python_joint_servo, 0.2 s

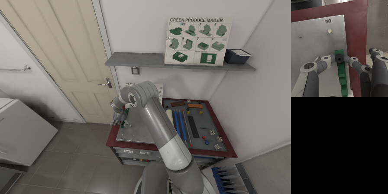R joints -38 50 9 90 -21 48 -42, 478 430 75, -3 1 -100, 18 98 0, 22, tips 0 -25 175, 30 98 176, 0 21 177, -30 94 176. Torso joints 838. Base. Camera 22 165 892, 72 7 -69, 10 -99 0
arm.servo_j([-0.670, 0.869, 0.162, 1.576, -0.363, 0.844, -0.731])
arm.gripper.move(0.022)
arm.move_thumb(0.000, -0.025, 0.175)
arm.move_index(0.030, 0.098, 0.176)
arm.move_middle(0.000, 0.021, 0.177)
arm.move_ring(-0.030, 0.094, 0.176)
torso.move(0.838)
base.move(0.000, 0.000, 0.000)

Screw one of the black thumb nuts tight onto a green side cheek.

arm.servo_j([-0.685, 0.871, 0.152, 1.576, -0.370, 0.840, -0.715])
arm.gripper.move(0.008)
arm.move_thumb(0.000, -0.014, 0.172)
arm.move_index(0.030, 0.097, 0.176)
arm.move_middle(0.000, 0.005, 0.172)
